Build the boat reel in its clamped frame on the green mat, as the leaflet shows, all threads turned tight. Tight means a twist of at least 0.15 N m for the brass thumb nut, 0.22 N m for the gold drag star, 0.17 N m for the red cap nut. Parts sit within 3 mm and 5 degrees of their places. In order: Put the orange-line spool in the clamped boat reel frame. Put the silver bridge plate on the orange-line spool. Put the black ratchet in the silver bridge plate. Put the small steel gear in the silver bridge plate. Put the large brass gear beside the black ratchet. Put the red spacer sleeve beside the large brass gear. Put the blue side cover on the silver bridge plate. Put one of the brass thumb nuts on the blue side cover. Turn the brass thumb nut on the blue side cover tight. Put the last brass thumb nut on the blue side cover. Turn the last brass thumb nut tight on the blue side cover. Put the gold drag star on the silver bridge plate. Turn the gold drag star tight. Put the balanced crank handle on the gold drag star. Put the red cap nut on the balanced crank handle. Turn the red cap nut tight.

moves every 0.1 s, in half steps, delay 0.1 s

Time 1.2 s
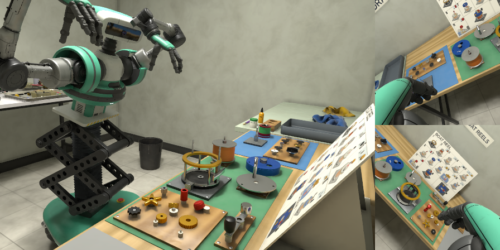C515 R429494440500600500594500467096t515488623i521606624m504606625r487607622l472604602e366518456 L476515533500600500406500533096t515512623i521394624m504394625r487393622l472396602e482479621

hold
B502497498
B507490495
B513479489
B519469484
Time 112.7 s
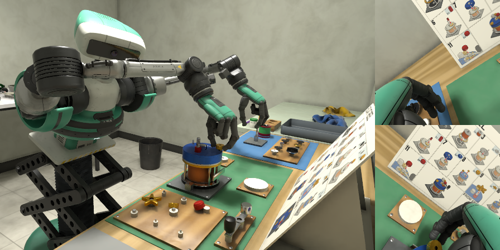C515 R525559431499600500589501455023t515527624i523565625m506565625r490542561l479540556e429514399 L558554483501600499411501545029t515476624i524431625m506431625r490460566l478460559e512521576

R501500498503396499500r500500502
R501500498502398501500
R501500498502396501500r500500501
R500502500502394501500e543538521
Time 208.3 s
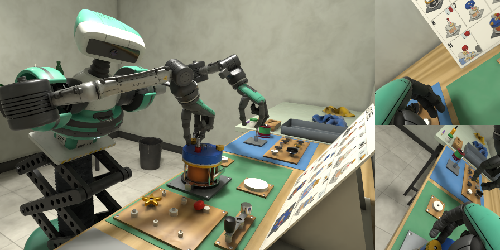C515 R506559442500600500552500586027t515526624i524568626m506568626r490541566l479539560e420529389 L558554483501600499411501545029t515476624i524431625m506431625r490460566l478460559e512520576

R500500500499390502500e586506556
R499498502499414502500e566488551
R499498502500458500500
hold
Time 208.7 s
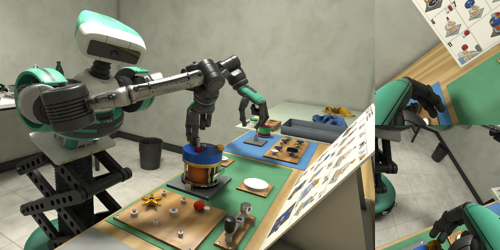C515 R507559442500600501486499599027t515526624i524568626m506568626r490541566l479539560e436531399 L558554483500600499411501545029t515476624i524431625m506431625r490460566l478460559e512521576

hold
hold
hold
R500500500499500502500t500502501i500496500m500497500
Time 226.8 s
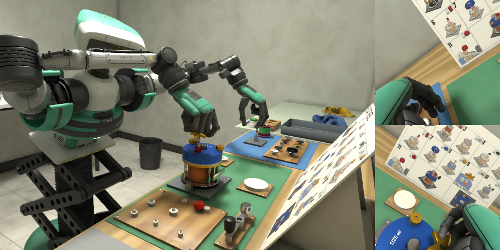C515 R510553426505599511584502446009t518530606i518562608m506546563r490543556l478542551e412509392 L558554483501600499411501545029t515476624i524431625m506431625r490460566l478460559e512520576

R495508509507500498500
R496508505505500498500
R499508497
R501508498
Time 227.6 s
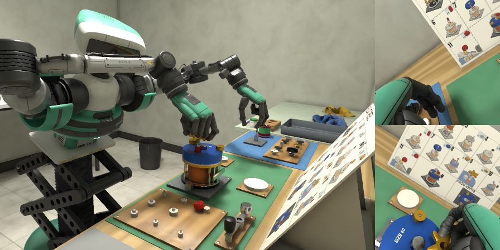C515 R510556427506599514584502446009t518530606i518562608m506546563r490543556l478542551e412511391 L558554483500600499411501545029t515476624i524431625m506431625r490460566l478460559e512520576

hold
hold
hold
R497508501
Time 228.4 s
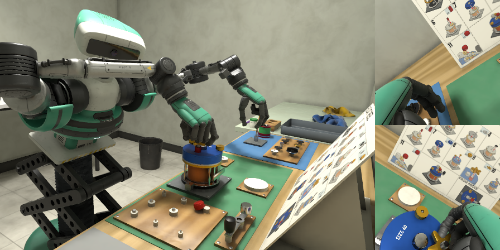C515 R510560427506599514584503446009t517531606i518563608m506546563r490543556l478542551e412513390 L558554483500600499411501545029t515476624i524431625m506431625r490460566l478460559e512520576

R497502501t500499500i500501500
Rt500499500
Rt500498499i500502499
Rt500497500i500502500
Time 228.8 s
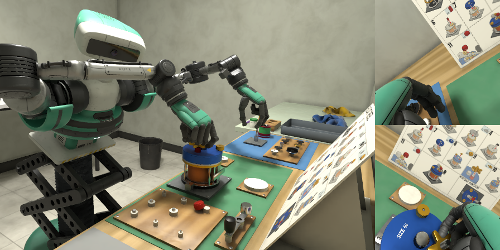C515 R510561427506599514584503446011t517529606i518565608m506546562r490543556l478542551e412513390 L558554483500600499411501545029t515476624i524431625m506431625r490460566l478460559e512520576

Rt499494500i499505500m500500502r500499501l500499501
Rt499496501i499505500m500499504r500497503
Rt500498500i499505499m500498510r500498506l500499504
Rm500496510l500499503
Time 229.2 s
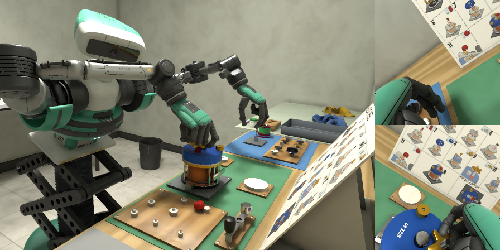C515 R509561427506599514584503446018t517524607i517570608m506545564r490540558l478541552e412513390 L558554483501600499411501545029t515476624i524431625m506431625r490460566l478460559e512520576

Rm500499512l501498506
Rm500502510r500500502l501499504
Rm500503511r500500502l501499504
Rm500502507r500500504l500500503
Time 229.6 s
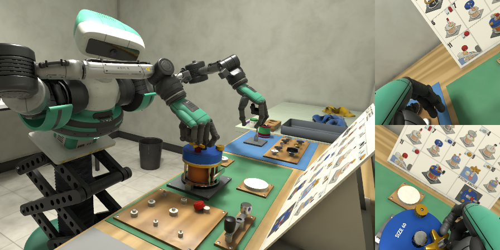C515 R509560427507599514584502446018t517524606i517572607m506543573r490540563l479539557e411513390 L558554483501600499411501545029t515476624i524431625m506431625r490460566l478460559e512520576

Rt500503499i500497499m500500499r500500502l500500501
R501496503t500505499i501495499r500501498l500500498
R501480503r500500497l501501497
R501462503m500499497r500500497e499480508
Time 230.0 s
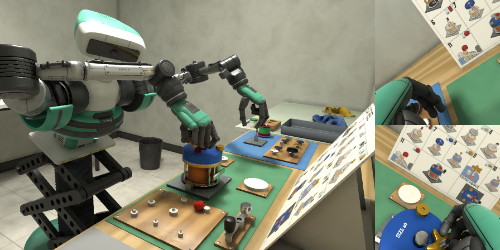C515 R509561427506599515584503446015t518527606i517569607m506544576r490541564l478539558e412513390 L558554483500600499411501545029t515476624i524431625m506431625r490460566l478460559e512520576

R500452504i500498500m500499497r500500497l501501498
R499456502t499495501i499502501m500501500r500500502l500500502
R501472498m500500501r500500502l500500502
hold
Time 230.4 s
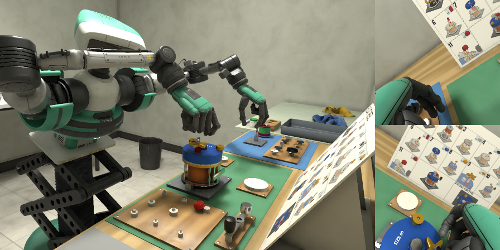C515 R510552427506599514584503446014t517527606i517568607m506544573r490540562l479540557e412510391 L558554483501600499411501545029t515476624i524431625m506431625r490460566l478460559e512520576

R500498500r500500502l500500502
Rr500500502
Ri500501501
Rt513507503i499509505m500500506r500500502
Rt536524501i500531510m498511531r500499516l500499506
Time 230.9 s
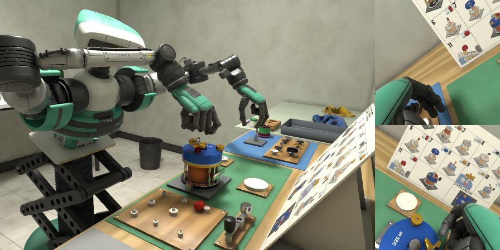C515 R510551427506599514584503446018t517524606i517570608m506543574r490540565l479540560e411510391 L558554483500600499411501545029t515476624i524431625m506431625r490460566l478460559e512520576

Rt548543490i504555501m497554551r496525548l497507529
Rt538557475i508558488m498598530r493576548l487540544
Rt509559466i508542482m500599496r492598519l480577523
Rt491542472i507520486r496579489l483571501
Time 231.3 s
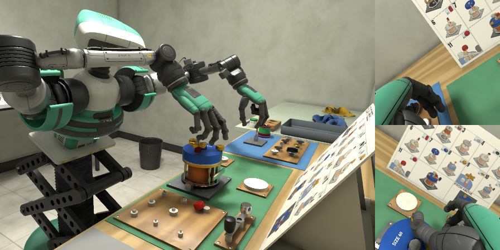C515 R510551427506599514584503446035t570572595i521630608m503614626r485584621l471557599e411510391 L558554483500600499411501545029t515476624i524431625m506431625r490460566l478460559e512520576

Rt491520485i503505496m501513491l493538490
Rt496501500i498489510m500495504r500510492l499510494
Rt496486510i491461525m499454521r501480512l500495503
Rt488472514i491429527m500412501r504430514l506466511
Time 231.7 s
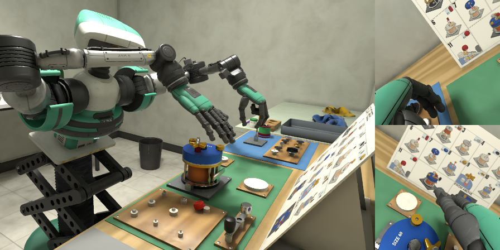C515 R510551427506599514584503446024t561601575i524635606m504644611r483640603l459614593e411510391 L558554483500600499411501545029t515476624i524431625m506431625r490460566l478460559e512520576

Rt476460509i495424515m502407465r507404481l515431494
Rt467457497i500443501m503440453r506424454l516433467
Rt475470493i501472496r504467451l507459460
Rt485483496l504489473
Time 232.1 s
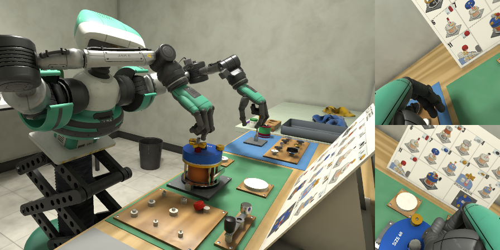C515 R510551427506599514584503446000t533557585i517555626m506545584r489541582l472541579e411510391 L558554483500600499411501545029t515476624i524431625m506431625r490460566l478460559e512520576

Rt494493498i501493498m500499494l504499492
R496500499498500499500t497497499m500500495r500500497l501500495
R494500493493502491500t498497498i501493498
R493500485486502482500
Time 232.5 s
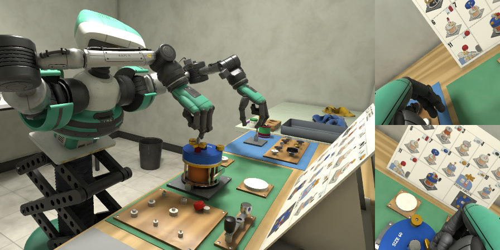C515 R510551427507599513584501446000t522546581i517550625m506543575r490540567l477538562e411510391 L558554483500600499411501545029t515476624i524431625m506431625r490460566l478460559e512520576

R491500477478504474500i500496498
R488506474475504471500
R491512479480502475500i499500500e474506490
R495516485484502481500i500499500
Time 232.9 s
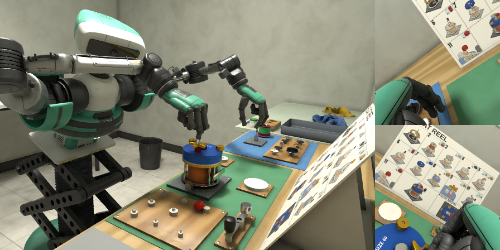C515 R509552422526597497581477446000t521544580i518545623m506544575r490540566l477539560e406511389 L558554483500600499411501545029t515476624i524431625m506431625r490460566l478460559e512520576

R498520495490502488500i500500501
R496524499i500502501
R492518499
R487508501i499502501
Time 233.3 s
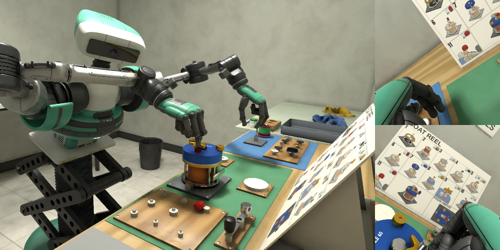C515 R508556420533594491578468447000t521544580i518547624m506544575r490540566l477539560e404513388 L558554483500600499411501545029t515476624i524431625m506431625r490460566l478460559e512520576

R479500509
R475498514
R479498522
R486498527
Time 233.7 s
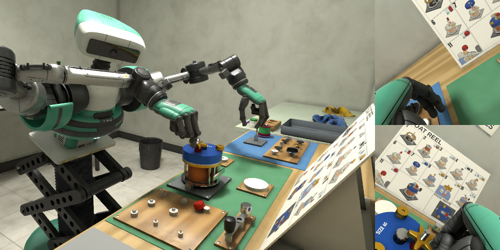C515 R504557422533594491578468447000t521544580i517550625m506544575r490540566l477539560e402513387 L558554483500600499411501545029t515476624i524431625m506431625r490460566l478460559e512520576

R495498530i500498499e514488508
R505498532e523482513
R513500528
R520500520i500501500
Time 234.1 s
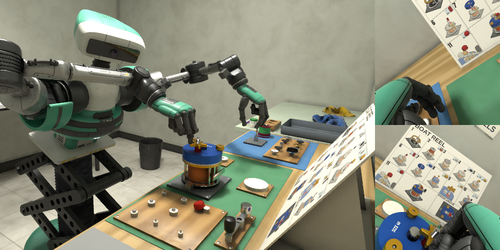C515 R504557428533594491578468447000t521544580i518546624m506544575r490540566l477539560e405511389 L558554483501600499411501545029t515476624i524431625m506431625r490460566l478460559e512520576

R527500513i500501500
R529500507
R529500496
R527498487t500501500
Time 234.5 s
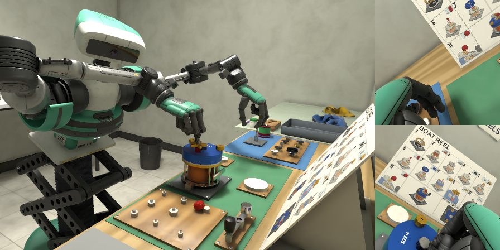C515 R510557431532594491578468447000t521543580i518544623m506544575r490540566l477539560e411510391 L558554483501600499411501545029t515476624i524431625m506431625r490460566l478460559e512520576

R520498480i499503501
R514500475i499504502
R505500470i499505502
R495500468i499506502e476500491
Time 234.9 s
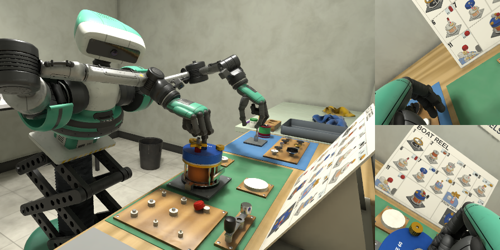C515 R514557426532594491578468447000t521544580i518544623m506544575r490540566l477539560e412511391 L558554483501600499411501545029t515476624i524431625m506431625r490460566l478460559e512520576

R487500472i499507502
R479500477i499506502
R472500483
R469500492
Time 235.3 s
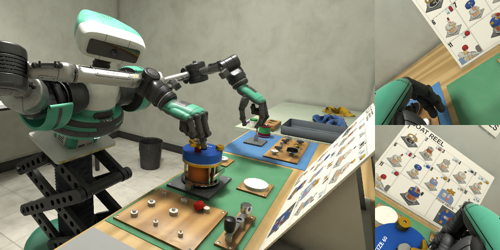C515 R511557421533594491578468447000t521544580i517551625m506544575r490540566l477539560e407512389 L558554483500600499411501545029t515476624i524431625m506431625r490460566l478460559e512520576

R471498504
R472498513i499500500
R478498519
R484498526i500498499
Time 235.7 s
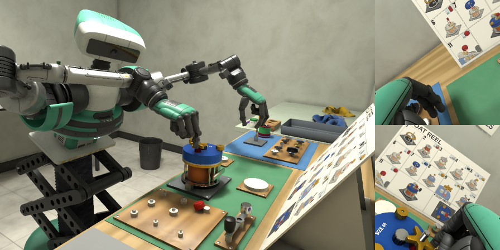C515 R504557422533594491578468447000t521544580i516555627m506544575r490540566l477539560e402513387 L558554483500600499411501545029t515476624i524431625m506431625r490460566l478460559e512520576

R492500531i500496499
R502500533i501494498
R513500533i501494498e527484513
R521500529i501495498
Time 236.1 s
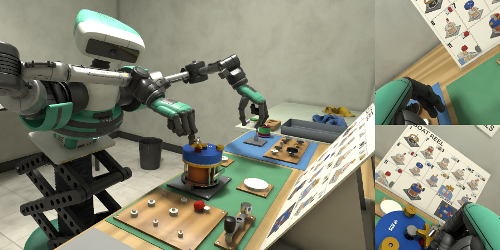C515 R503557427533594491578468446000t521544580i517551625m506544575r490540566l477539560e404512388 L558554483501600499411501545029t515476624i524431625m506431625r490460566l478460559e512520575

R527500519i501496499
R529502509
R530500499i500498499
R528498489i500498499
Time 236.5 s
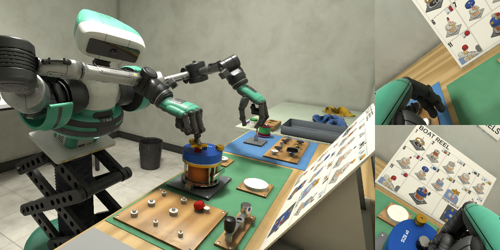C515 R509557431532594491578468447000t521544580i518544623m506544575r490540566l477539560e410510391 L558554483500600499411501545029t515476624i524431625m506431625r490460566l478460559e512520576

R522498481i500501500
R516498476i499504502
R507498471i499506503
R499498468500500500500i498506503
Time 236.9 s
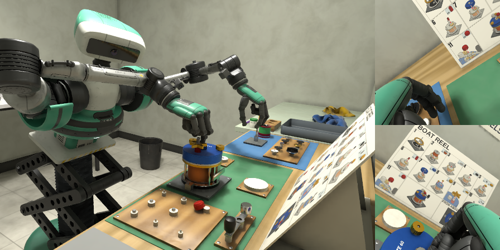C515 R513557427532594491579468447000t521544580i519541621m506544575r490540566l477539560e412511391 L558554483500600499411501545029t515476624i524431625m506431625r490460566l478460559e512520576

R489500468i499505502e472502489
R480500473i499506502
R474500479i499505501
R470500489
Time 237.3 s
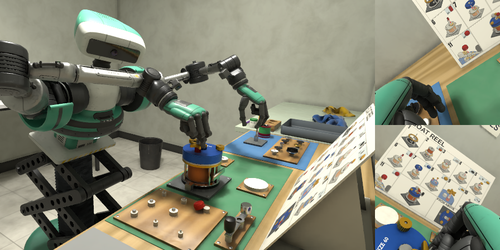C515 R511557421532594491579468447000t521544580i517548624m506544575r490540566l477539560e407512389 L558554483500600499411501545029t515476624i524431625m506431625r490460566l478460559e512520576

R468500501i499503501
R470498510i499503501
R477498517
R483500523i500499500
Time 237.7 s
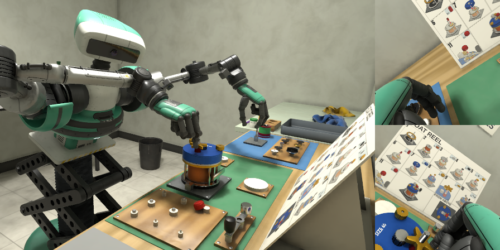C515 R505557422533594491578468447000t521544580i516553626m506544575r490540566l477539560e402513387 L558554483500600499411501545029t515476624i524431625m506431625r490460566l478460559e512520576

R489500528i500498499
R499498532e517482511
R509498533i500497499
R518500531i500496499
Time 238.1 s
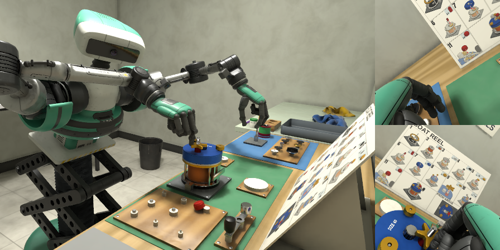C515 R503557427532594491578468447000t521544580i517552625m506544575r490540566l477539560e403511388 L558554483501600499411501545029t515476624i524431625m506431625r490460566l478460559e512520576

R526500521i500496499
R528500511i500497499
R518500505i500497499
R506500502
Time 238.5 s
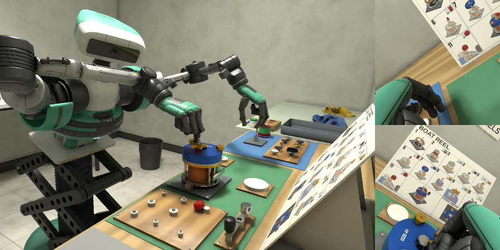C515 R508557431532594491579468447000t521544580i518545624m506544575r490540566l477539560e410510391 L558554483500600499411501545029t515476624i524431625m506431625r490460566l478460559e512520576

hold
Ri500502501
R503498499i499503501
R512498496
R523500491i499504501
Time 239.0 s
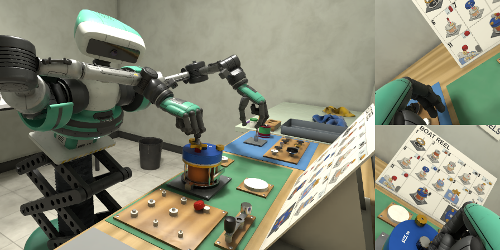C515 R509557431532594491579468447000t521544580i518545624m506544575r490540566l477539560e411510391 L558554483501600499411501545029t515476624i524431625m506431625r490460566l478460559e512520576

R523500483
R519500477
R511500472
R501500468
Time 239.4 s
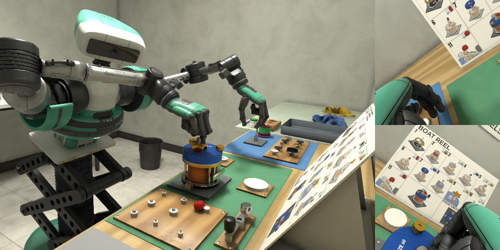C515 R513557428532594491579468447000t521544580i518545623m506544575r490540566l477539560e412511391 L558554483500600499411501545029t515476624i524431625m506431625r490460566l478460559e512520576

R492500471e478502491
R482500474i499505502e473500492
R476500480i499505502
R471500487i499505502
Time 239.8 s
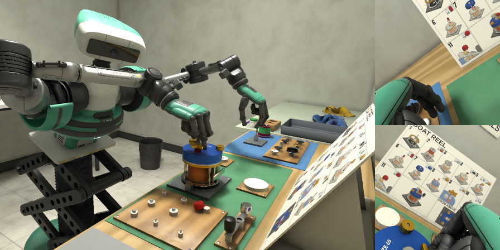C515 R512557422532594491578468447000t521544580i517547624m506544575r490540566l477539560e408512389 L558554483500600499411501545029t515476624i524431625m506431625r490460566l478460559e512520576

R472498496
R475498503
R479498509i500498500
R483498511
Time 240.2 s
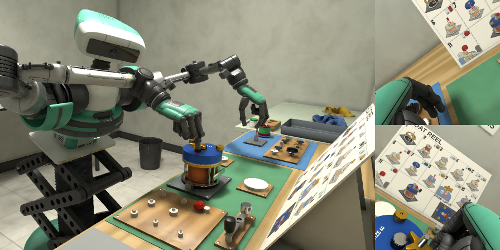C515 R506557421533594491578468447000t521544580i516553626m506544575r490540566l477539560e402513387 L558554483500600499411501545029t515476624i524431625m506431625r490460566l478460559e512520576

R487500512
R489498513i501496499
R491498514i501493498
R494498515i501492498
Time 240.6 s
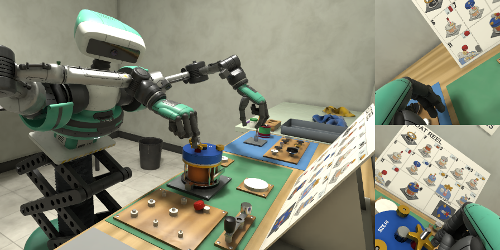C515 R504557422532594491578468447000t521544580i516557627m506544575r490540566l477539560e402513387 L558554483500600499411501545029t515476624i524431625m506431625r490460566l478460559e512520576

Ri501490498
Ri502489497
Ri502488497
Ri502488497
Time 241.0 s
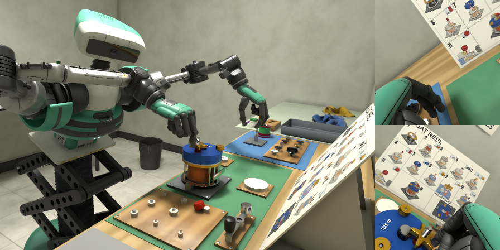C515 R503557423532594491578468446000t521544580i516556627m506544575r490540566l477539560e402513387 L558554483500600499411501545029t515476624i524431625m506431625r490460566l478460559e512520576

R497498507i502487496
R498500512i502487496
R498500516i502487496
R498498521i502486495
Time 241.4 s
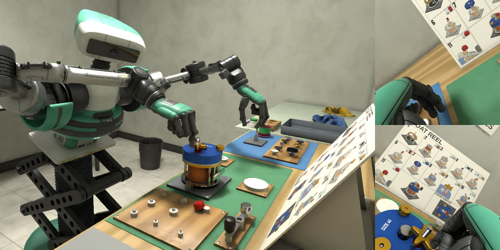C515 R503557424532594491578468446000t521544580i516554626m506544575r490540566l477539560e402513387 L558554483500600499411501545029t515476624i524431625m506431625r490460566l478460559e512520576

R500498522i503485494
R502498522i503485494
R502498524e511490506
R502498522i502486494e507490505
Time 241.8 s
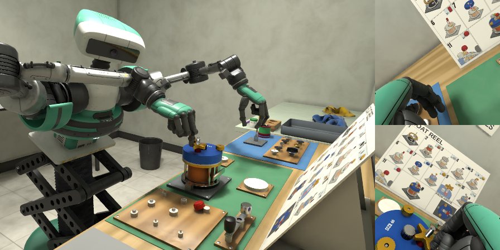C515 R503557425532594490578468446000t521544580i517550625m506544575r490540566l477539560e404512388 L558554483501600499411501545029t515476624i524431625m506431625r490460566l478460559e512520575

Ri501487494
hold
hold
R499498508i500494497
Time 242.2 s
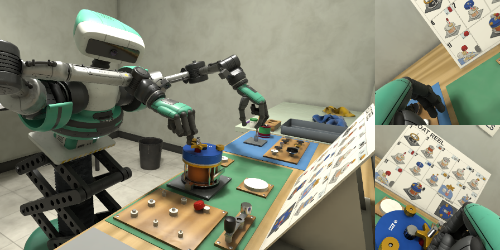C515 R503557426532594491578468446000t521544580i519541622m506544575r490540566l477539560e404511388 L558554483501600499411501545029t515476624i524431625m506431625r490460566l478460559e512520576

R497498503
R496494499i500497499
R496488494i499502501
R498476495i498506503
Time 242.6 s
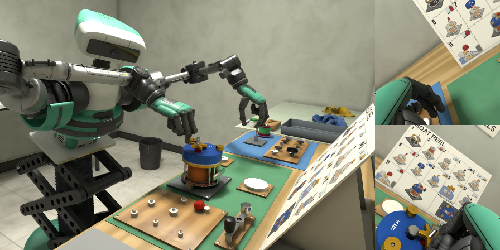C515 R503556427532594491579468447000t521544580i520538621m506544575r490540566l477539560e403511388 L558554484500600499411501545029t515476624i524431625m506431625r490460566l478460559e512520576

R499466497
R500460500i499504502
R500462500i499504501
R499476502i499503501
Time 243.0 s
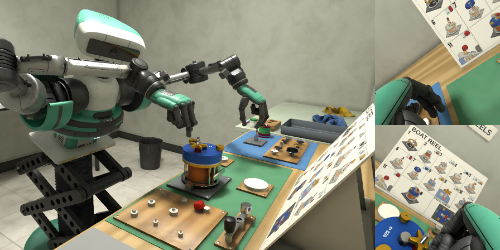C515 R502550426532594491579468447000t521544580i518545623m506544575r490540566l477539560e402510388 L558554483500600499411501545029t515476624i524431625m506431625r490460566l478460559e512520576

Ri499502501
hold
hold
Rt500500502i500504501
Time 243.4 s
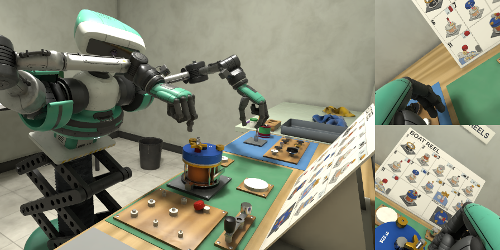C515 R502547426532594491579468447000t521544580i517547624m506544575r490540566l477539560e401509389 L558554483500600499411501545029t515476624i524431625m506431625r490460566l478460559e512520576

Rt499499516i499517504m499501511
Rt497482537i501538504m499513533l501500500
Rt495454541i503544501m499543547
Rt495448527i505540496m500557538
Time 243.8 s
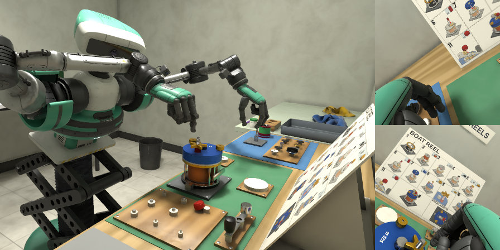C515 R502547426532594491579468447000t520543597i516564628m505544587r490540566l478539560e401509389 L558554483500600499411501545029t515476624i524431625m506431625r490460566l478460559e512520576

Rt497462508i503519497m501551518
Rt499482498i504512497m501522502
Rt500492498i503506498m501510499
Rt500496499i502504499
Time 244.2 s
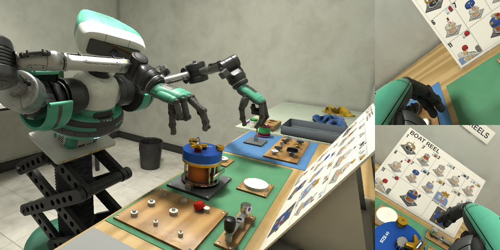C515 R502547426532594491579468447095t515492624i521601625m506603625r490540566l478538560e401509389 L558554483500600499411501545029t515476624i524431625m506431625r490460566l478460559e512520576

R501498496t500508501i501494501m500496501e497492503
R506496489500500504500t500515501i500487501m500488500
R512494481503500510500t500515501i500486501m500487500
R520498471504500512500t500512500i500489500m500488500
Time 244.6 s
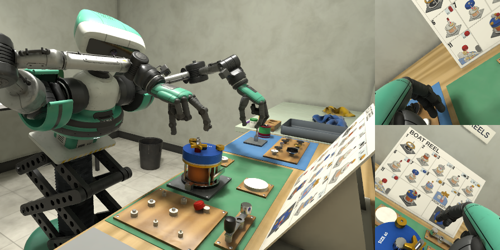C515 R503547425531595491579469447088t515496624i523598626m506599625r490540566l478538560e401508389 L558554483501600499411501545029t515476624i524431625m506431625r490460566l478460559e512520576

R526508459504500512500t500512500i500489500m500488500
R532520450503500510500t500514500i500489500m500488500
R536528445503500510500t500513500i500489500m500488500
R537532441503500510500t500510500i500488500m500488500e517510500
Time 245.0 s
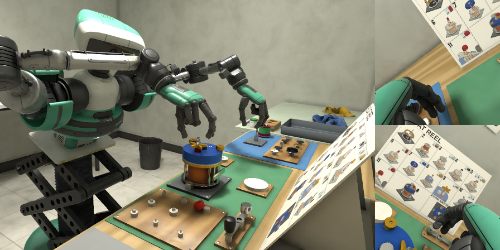C515 R508549417523597494581478446057t515512625i523583626m506584625r490540566l478538560e403510389 L558554483500600499411501545029t515476624i524431625m506431625r490460566l478460559e512520576

R539532438503502510500t500501500i500498500m500498500l501501499
R539532438502502507500t500497500i500499500m500499500
R538534440502500507500t500502500i500497500m500497500
R538534440503500508500m500497499r500500499
